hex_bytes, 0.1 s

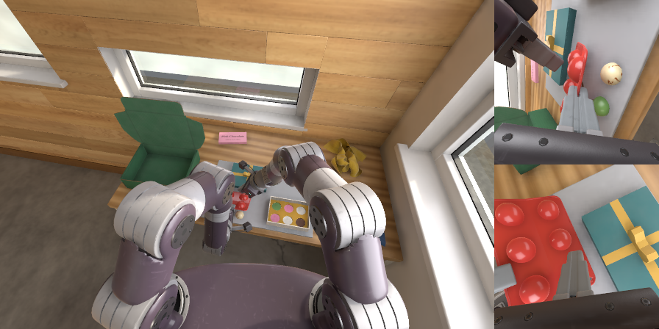R -22 825 493, -48 84 24, 44 0 90, 0. L -63 819 405, 16 57 81, -11 82 -56, 2. Base. Camera 895, 0 80 61, 100 0 0

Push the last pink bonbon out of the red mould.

7C27D6845800800800FFF800800800800800800FFB800800800
